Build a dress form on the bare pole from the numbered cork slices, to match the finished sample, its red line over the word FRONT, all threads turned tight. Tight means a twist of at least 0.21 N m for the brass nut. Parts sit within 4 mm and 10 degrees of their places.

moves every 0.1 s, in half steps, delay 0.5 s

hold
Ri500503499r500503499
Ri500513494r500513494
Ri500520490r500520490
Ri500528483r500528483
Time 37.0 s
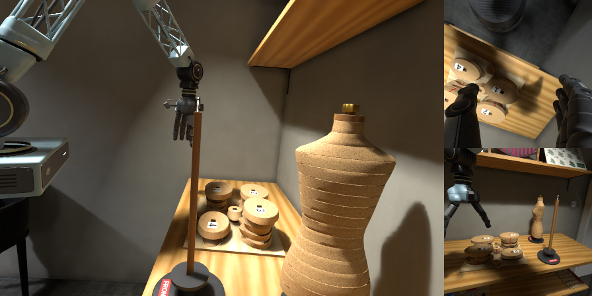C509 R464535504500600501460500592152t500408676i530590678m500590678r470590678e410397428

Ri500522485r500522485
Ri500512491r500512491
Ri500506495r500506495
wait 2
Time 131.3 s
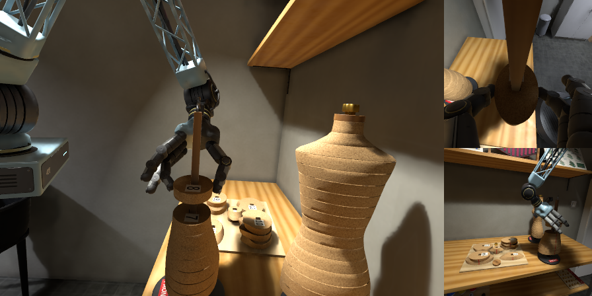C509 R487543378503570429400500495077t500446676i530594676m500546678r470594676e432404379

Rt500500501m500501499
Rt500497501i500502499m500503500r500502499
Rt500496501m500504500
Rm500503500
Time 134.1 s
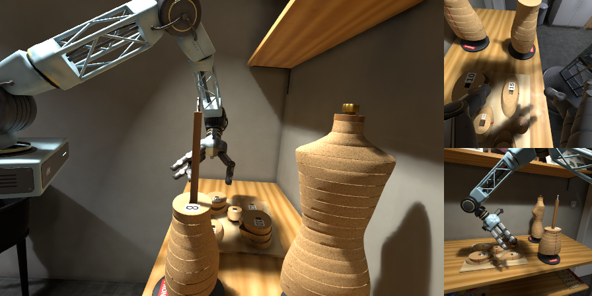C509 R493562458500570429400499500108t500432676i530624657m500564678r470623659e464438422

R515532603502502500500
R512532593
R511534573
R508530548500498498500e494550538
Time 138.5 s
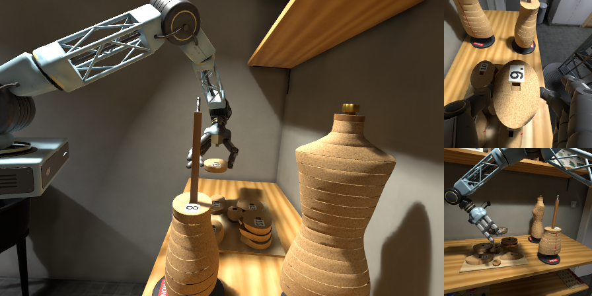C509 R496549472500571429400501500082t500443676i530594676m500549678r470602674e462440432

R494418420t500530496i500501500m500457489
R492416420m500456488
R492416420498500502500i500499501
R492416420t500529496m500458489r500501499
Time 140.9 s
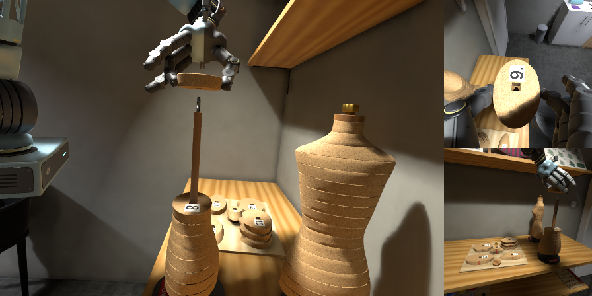C509 R487485381504571429400500495081t500444676i530595676m500548678r470602674e389386390

R500548500t500528497m500460490
R500548500t500529496i500499500m500458489
R498562500m500459489e545512480
R498584500t500526497m500461491
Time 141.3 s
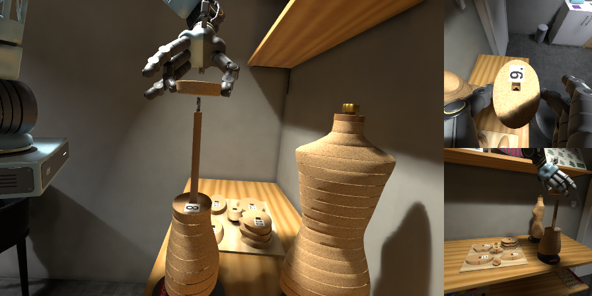C509 R487489379504571429400500494082t500443676i530595676m500549678r470602674e390386389

R500602500t500522498m500466493
R500608502t500518499m500472495
R500606502t500515499m500476496
R500606502t500514499m500478497
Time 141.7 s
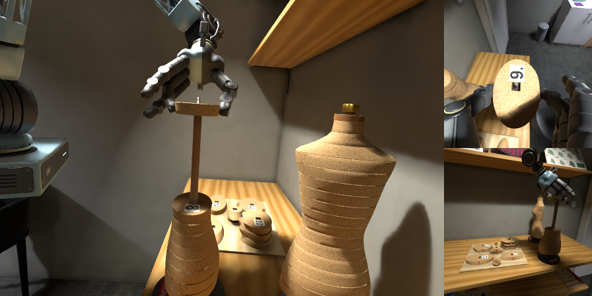C509 R486499379504570429400500494081t500444676i530595676m500548678r470602674e396387387

R498598502t500520498m500471494e581542482
R498588502t500527497m500462491
R498570502t500529496m500459489
R498556502t500525497m500464492r500506497
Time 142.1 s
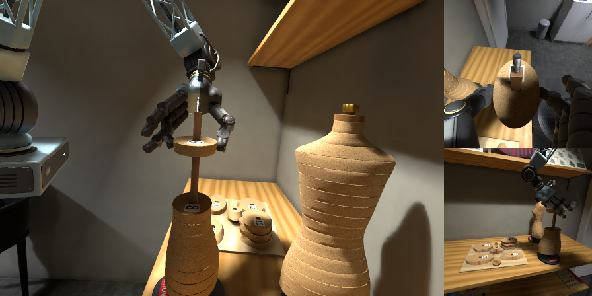C509 R487520379504570429400500494082t500443676i530595676m500549678r470602674e410392383

R498536502t500510499m500485498r500502499
R500520502t500499500m500501500r500499500
hold
Rt500499500m500501500r500498501
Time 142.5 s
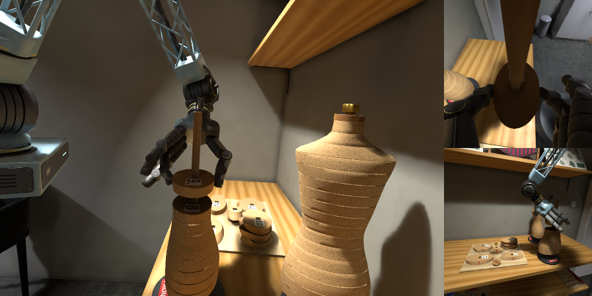C509 R487539378504570429400500495081t500444676i530595676m500548678r470602674e428401379

hold
Rt500497500i500506498m500503500r500505498
R500500500t500492500i500511495m500508500r500508495
Rt500487500i500517491m500513500r500513491
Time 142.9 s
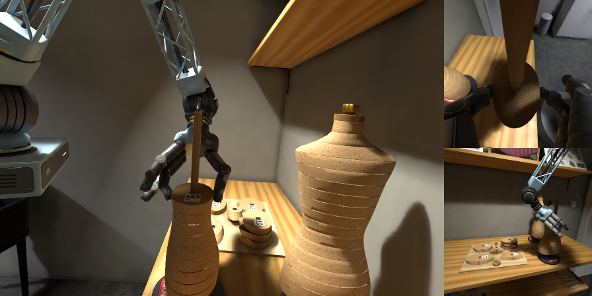C509 R487546379504570429400500494084t500442676i530595676m500550678r470603674e435405379

Rt500491500i500516490m500510500r500508495
Rt500496500i500515489r500513490
Ri500512490
R498498500t500502500i500509493r500509492
R498486510t500502500r500506495
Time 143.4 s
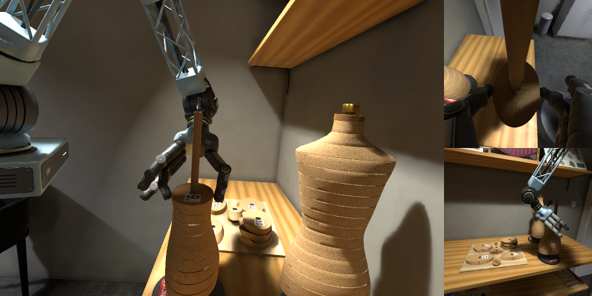C509 R487546379504571429400500494095t500437676i530602673m500556678r470607671e435405379

R499468526t500501500i500502498m500502500
R498460554t500497500m500505500
R496462580i500501499e497494526
R503478598t500498500i500503497e521510531
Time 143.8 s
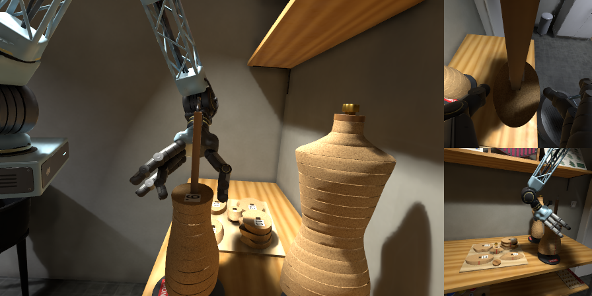C509 R487546379504571429400500494108t500431676i530620660m500563678r470620661e435405379

R515496605i500503497
R536522598500502500500i500505496
R556540585500504500500
R569552571i500505496
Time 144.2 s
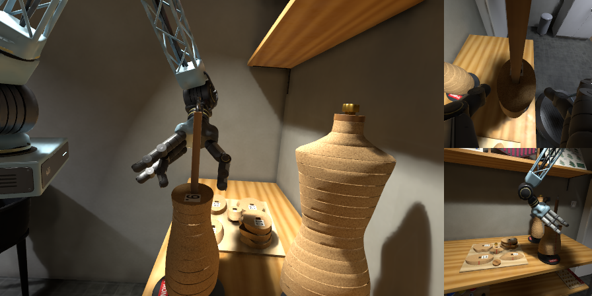C509 R486540386505571429400500494111t500431676i530620661m500566678r470625657e432403382

R573556565500502500500i500503497e586580536
R573558563500502500500i500501499
R575558563500504500500
R577558564
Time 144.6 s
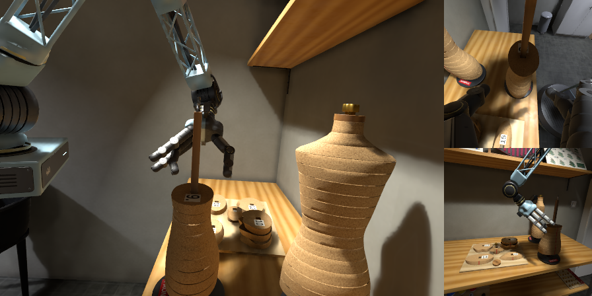C509 R490540406504571429400501495114t500430676i530621660m500568678r470625657e439407389

R575556564500502498500e560582547
R575554564e554584547
R577554564500502498500e548586550
R577554564500502498500e541588556
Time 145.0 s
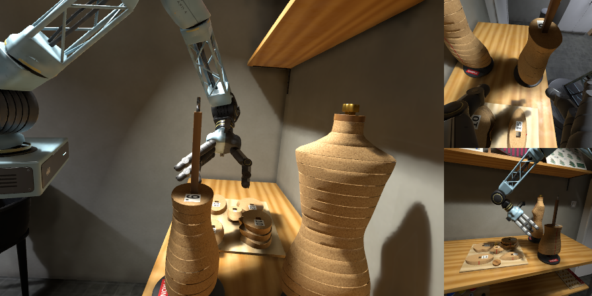C509 R505552420501571429400499498114t500430676i530625657m500568678r470625657e456423397

R575552563e535588556
R564548551500500496500
R548544538500500496500
R527528521
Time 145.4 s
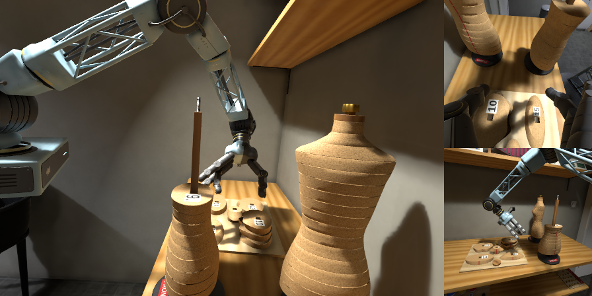C509 R520562433499571429400499500114t500430676i530625657m500568678r470625657e469440406

R512512507
hold
hold
hold
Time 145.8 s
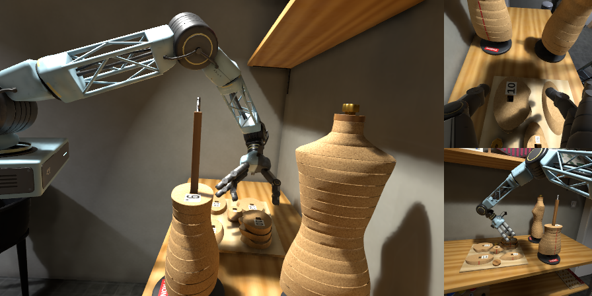C509 R534573445497570429400499503114t500430676i530625657m500568678r470625657e477458418

R500536498
R500570496500502500500t500502500m500498500
R500580498t500505500m500495500
R502558500t500506500i500498502m500491501r500499501e514542505
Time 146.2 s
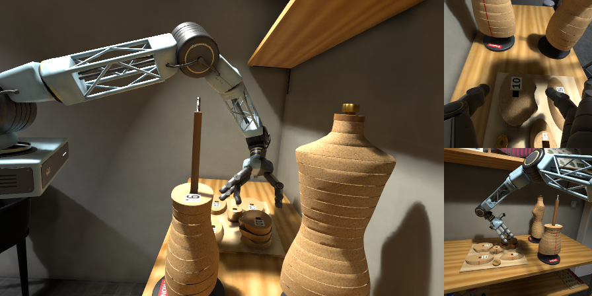C509 R537575447498571429400500503114t500430676i530625657m500568678r470625657e478463421

R500532500t500500499i500500499m500499500r500500499
R500518498t500501500m500498500
Rt500504500i500501499m500497500r500501499
Rt500509500m500492500
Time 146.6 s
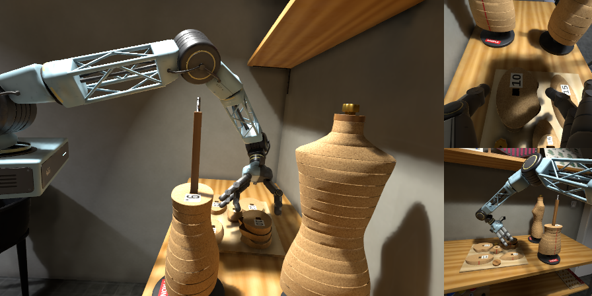C509 R537584446498570429400500503113t500431676i530625657m500567678r470625657e479467422

Rt500511500m500496500
Ri500503497m500496500
Rt500498500m500496500r500502498
Rt500508500i500499501m500477498r500499501
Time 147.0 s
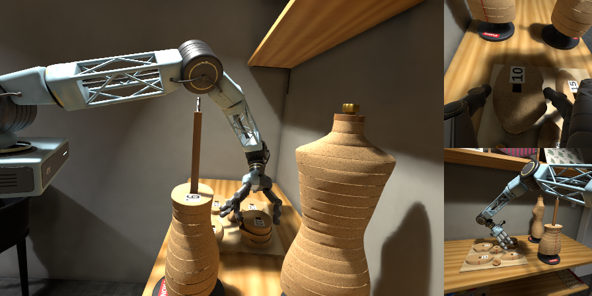C509 R537591446498570429400500503105t500433676i530621660m500562678r470621660e481473423

Rt500519499i500496503m500461494r500496504
R500488500t500527497i500493506m500458491r500492506
R500466500t500525498i500492506m500464493r500491507
R498434496t500525498i500492506m500465494r500492506
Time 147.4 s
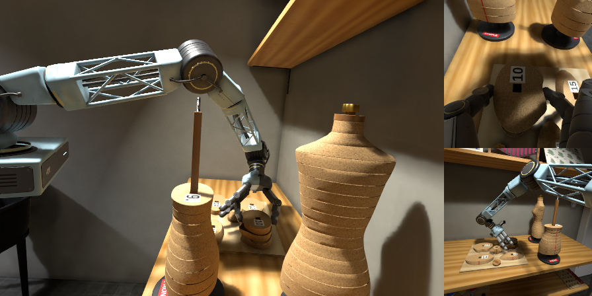C509 R537591447498571429400500503093t500442676i530622659m500558678r470623659e481473423

R492408490t500522498i500492506m500470495r500492505
R485392479t500519499i500492505m500473496r500492505e476418465
R475390467500498500500t500517499i500495503m500475497r500493504e470410453
R468394456500498502500t500516499i500498501m500476497r500493504
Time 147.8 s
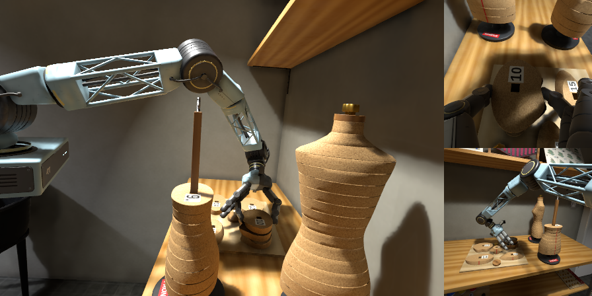C509 R537589447498571429400500503088t500440676i530617664m500552678r470616664e481473423

R464396452i500497502m500477497r500494503
R462398450500500502500i500496502r500495503
R462398450t500515500m500478498r500496502e450412452
R462396450498498502500r500496502e446416451
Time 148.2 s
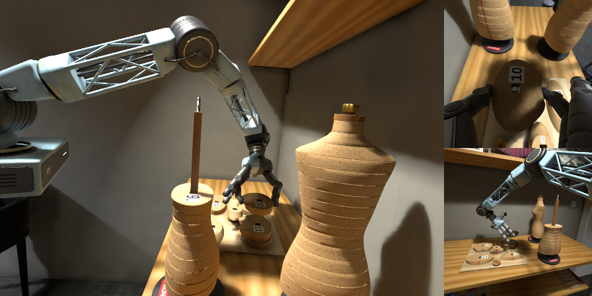C509 R535571444499571429400501503089t500441676i530607671m500553678r470607671e477460419

R464396450i500497501r500498501e442420455
R464398450e436422459
R464398450500500500500t500516499i500496502m500477497r500498500e430424461
R464398450i500496502r500499500e426426463
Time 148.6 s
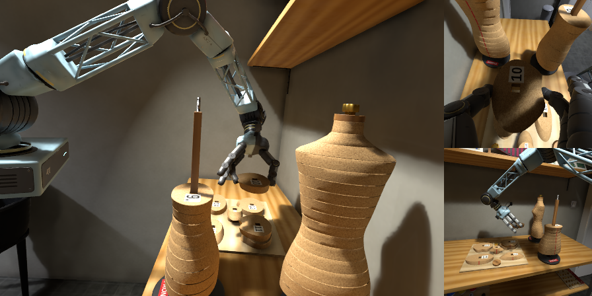C509 R527550434500571430400501501089t500441676i530603673m500553678r470600674e469440409

R464396450500498502500t500517499m500476497r500498500e421430466
R464396450t500523498m500465494r500500499e419434470
R462398450t500529497i500499500m500456491r500499500e415438474
R460400448498500500500t500530497m500455490e409440476
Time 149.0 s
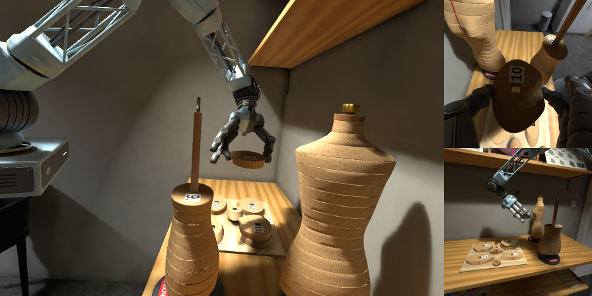C509 R520529424501571429400500499090t500440676i530599674m500553678r470597676e457423399

R457406442498498500500i500499500
R451416434t500530496
R443430423
R438448417500500502500
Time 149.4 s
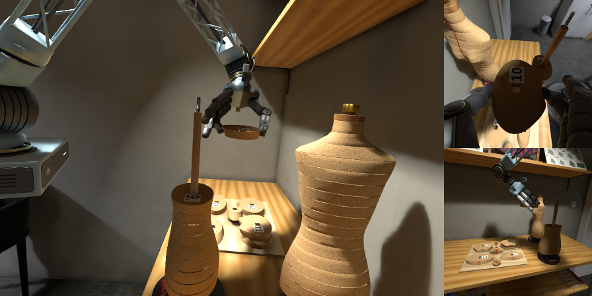C509 R512509414502571430400500497089t500441676i530596676m500554678r470595676e440408392

R434464411
R438480417500498500500
R445492429
R462498452
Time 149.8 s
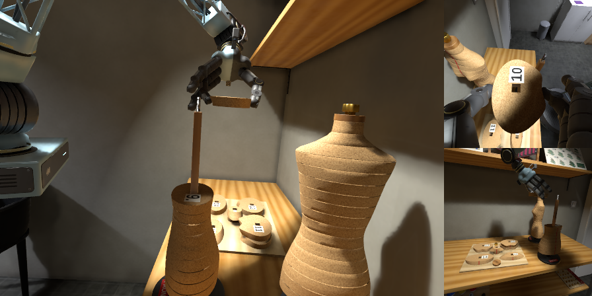C509 R503491401503571429400501496088t500441676i530594676m500553678r470595676e420396387

R483500477
hold
hold
hold
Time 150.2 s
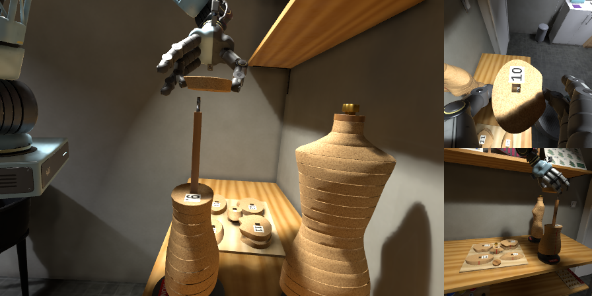C509 R490485384504571430400501494088t500442676i530594676m500553678r470595676e396387388

R500520492
R501542486
R501556488
R498554496
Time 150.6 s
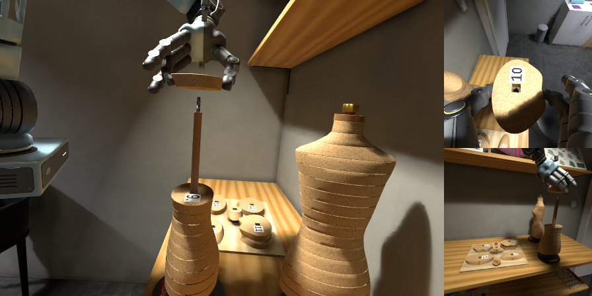C509 R487485380504571430400500495088t500442676i530594676m500553678r470595676e388385390

R498554502
R500558500e541510482
R500578500e559518475
R500600500
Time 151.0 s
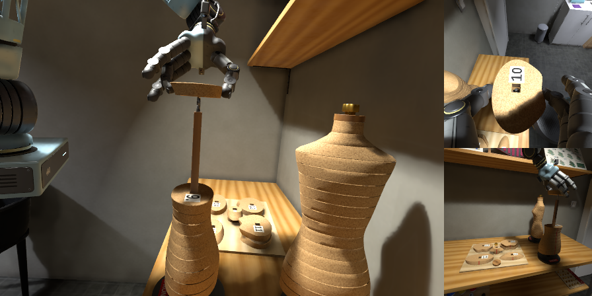C509 R487490378504571429400500495088t500442676i530594676m500553678r470595676e390386389

R500614502
R498614502
R498606500
R498592500
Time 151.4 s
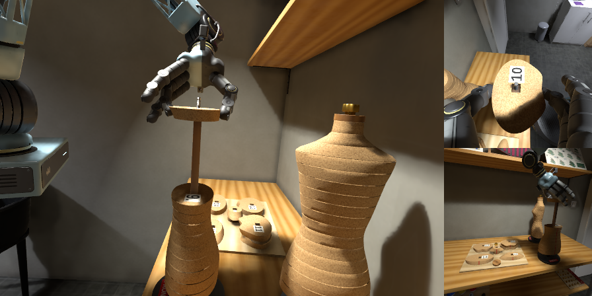C509 R487502378504570429400500495088t500442676i530594676m500553678r470595676e397388386

R498574502
R498558502t500523498m500465494e551528488
R500536500t500508500m500488500e533520489
R500518500t500499500m500500501
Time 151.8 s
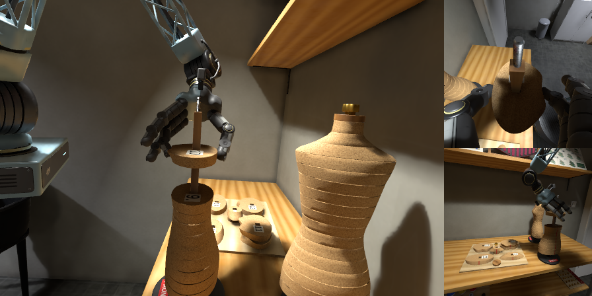C509 R487525378504570429400500495088t500442676i530594676m500553678r470595676e414394381

Rm500501500
Rt500499500
Rm500500499
Rt500497501i500502499m500502500r500502499
